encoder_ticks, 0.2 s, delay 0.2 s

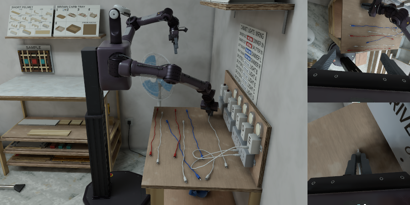R joints 85 13 -119 54 -29 20 -98, 670 -3 878, 25 49 -84, 89 -45 0, 11. L joints 159 56 -136 97 -77 58 129, 460 262 1274, 6 -50 -87, -7 -87 49, 110. Torso joints 777. Base. Camera 203 -1640 1622, 4 93 -37, 100 -5 -1
3012,2191,698,2660,1722,2275,937,11,3862,2681,495,3153,1169,2704,3511,110,777,0,0,2048

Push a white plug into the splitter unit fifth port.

3117,2262,735,2818,1652,2243,981,0,3863,2682,494,3154,1168,2704,3509,110,777,0,0,2048
